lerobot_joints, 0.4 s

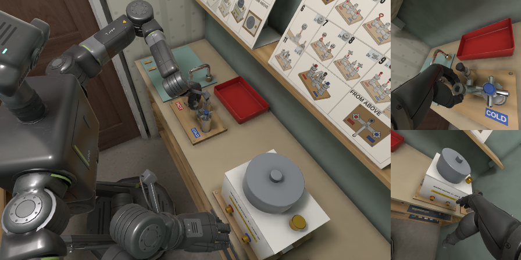R joints 88 82 -60 138 -103 86 -125, 362 -294 236, 0 0 -100, 100 0 0, 96, tips 15 -12 123, 21 106 124, 4 106 125, -13 107 122, -28 104 102. L joints 105 43 -111 121 64 -101 135, 436 231 105, 0 0 -100, -55 -84 0, 29, tips 15 -24 125, 23 -68 125, 6 -69 125, -10 -43 56, -22 -42 51. Torso joints 261. Base. Camera 347 -406 834, 8 56 -82, 99 -17 -2
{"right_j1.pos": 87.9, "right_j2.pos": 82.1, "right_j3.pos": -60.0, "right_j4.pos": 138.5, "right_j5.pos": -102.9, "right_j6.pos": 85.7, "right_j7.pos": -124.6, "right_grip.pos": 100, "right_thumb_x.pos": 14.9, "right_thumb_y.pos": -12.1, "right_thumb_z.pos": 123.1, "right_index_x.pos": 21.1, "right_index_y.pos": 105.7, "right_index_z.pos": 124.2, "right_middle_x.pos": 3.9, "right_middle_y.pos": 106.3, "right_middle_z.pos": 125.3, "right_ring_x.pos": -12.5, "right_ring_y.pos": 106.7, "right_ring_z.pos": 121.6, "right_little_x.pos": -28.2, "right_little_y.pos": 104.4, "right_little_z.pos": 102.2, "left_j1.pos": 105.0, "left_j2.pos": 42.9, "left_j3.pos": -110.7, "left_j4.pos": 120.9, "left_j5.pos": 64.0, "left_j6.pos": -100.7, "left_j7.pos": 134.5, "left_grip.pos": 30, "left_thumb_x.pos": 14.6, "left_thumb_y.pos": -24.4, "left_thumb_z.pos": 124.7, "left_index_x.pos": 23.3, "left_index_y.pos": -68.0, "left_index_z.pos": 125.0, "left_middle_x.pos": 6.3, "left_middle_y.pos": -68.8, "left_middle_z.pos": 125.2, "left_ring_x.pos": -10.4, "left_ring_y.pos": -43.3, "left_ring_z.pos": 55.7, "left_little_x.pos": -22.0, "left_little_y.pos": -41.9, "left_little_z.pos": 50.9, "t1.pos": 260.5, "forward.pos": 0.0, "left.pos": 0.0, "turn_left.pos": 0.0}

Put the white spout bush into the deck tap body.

{"right_j1.pos": 87.9, "right_j2.pos": 82.1, "right_j3.pos": -60.0, "right_j4.pos": 138.5, "right_j5.pos": -102.9, "right_j6.pos": 85.7, "right_j7.pos": -124.6, "right_grip.pos": 100, "right_thumb_x.pos": 14.9, "right_thumb_y.pos": -12.0, "right_thumb_z.pos": 123.1, "right_index_x.pos": 21.1, "right_index_y.pos": 105.6, "right_index_z.pos": 124.3, "right_middle_x.pos": 3.9, "right_middle_y.pos": 106.3, "right_middle_z.pos": 125.3, "right_ring_x.pos": -12.6, "right_ring_y.pos": 106.7, "right_ring_z.pos": 121.6, "right_little_x.pos": -28.2, "right_little_y.pos": 104.3, "right_little_z.pos": 102.2, "left_j1.pos": 104.6, "left_j2.pos": 42.4, "left_j3.pos": -110.7, "left_j4.pos": 120.4, "left_j5.pos": 63.8, "left_j6.pos": -100.7, "left_j7.pos": 134.6, "left_grip.pos": 15, "left_thumb_x.pos": 15.2, "left_thumb_y.pos": -36.7, "left_thumb_z.pos": 122.2, "left_index_x.pos": 22.6, "left_index_y.pos": -63.3, "left_index_z.pos": 124.0, "left_middle_x.pos": 5.8, "left_middle_y.pos": -62.1, "left_middle_z.pos": 122.6, "left_ring_x.pos": -10.6, "left_ring_y.pos": -43.6, "left_ring_z.pos": 55.4, "left_little_x.pos": -21.5, "left_little_y.pos": -41.9, "left_little_z.pos": 50.9, "t1.pos": 260.4, "forward.pos": 0.0, "left.pos": 0.1, "turn_left.pos": 0.0}
